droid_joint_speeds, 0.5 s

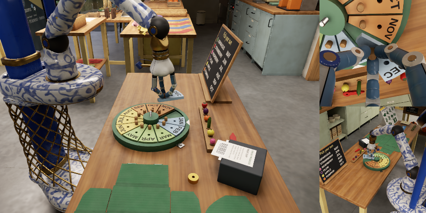R joints 12 37 3 86 3 54 -71, 591 -76 116, 6 6 -100, 50 86 8, 7, tips 0 -12 146, 9 6 146, -10 6 146. Torso joints 504. Base. Camera 824 -860 527, -26 83 -50, 95 30 0

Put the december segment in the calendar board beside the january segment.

[0.10, 0.23, 0.02, -0.09, 0.00, -0.14, -0.16, 1.00, 0.000, 0.000, 0.000, 0.000, 0.000, 0.000, 0.000, 0.000, 0.000, 0.000, 0.000, 0.000, 0.000]
